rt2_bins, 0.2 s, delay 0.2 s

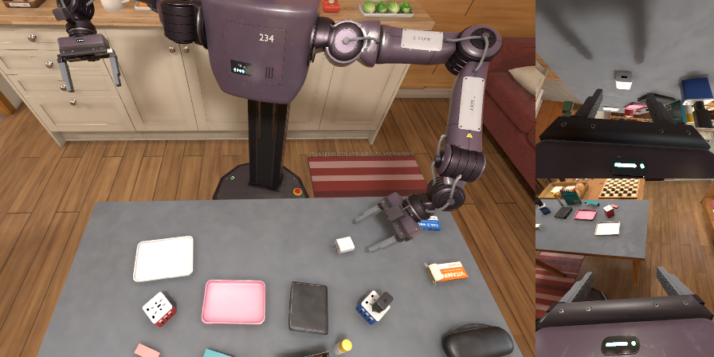R 275 -412 274, 66 36 -66, 47 -88 -2, 110. L 423 391 68, 31 -63 -71, 90 45 0, 76. Base. Camera 815 187 744, -59 -11 -80, -23 97 3

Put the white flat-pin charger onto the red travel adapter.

0 128 128 128 128 128 128 0 128 126 125 128 128 128 79 128 128 128
